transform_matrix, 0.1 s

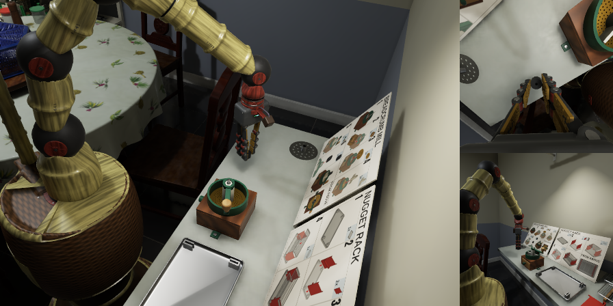R 475 -285 955, 1 1 -100, -98 18 -1, 26. Base. Camera -180 -825 1682, 55 51 -66, 71 -70 5
matrix: -0.177 -0.984 0.010 0.475 -0.984 0.177 0.006 -0.285 -0.008 -0.009 -1.000 0.955; gripper: 0.026
base: 0.000 0.000 0.000

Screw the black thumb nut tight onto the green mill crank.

matrix: -0.082 -0.997 0.000 0.438 -0.997 0.082 0.004 -0.305 -0.004 0.000 -1.000 0.985; gripper: 0.015
